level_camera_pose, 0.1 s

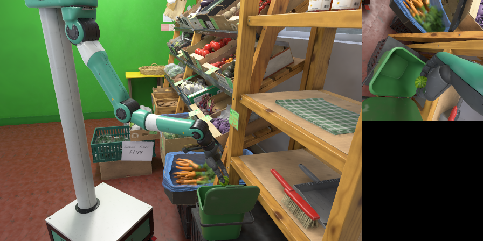R 195 666 930, 43 72 -54, 27 47 84, 38, tips 21 27 153, 29 86 154, 6 85 154. Camera 1450, 0 38 93, 100 0 0
R549667483543572446527547584038t500500500i500500500m500500500

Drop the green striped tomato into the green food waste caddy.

R550677478543571444528548583023t500504500i501496500m500499500
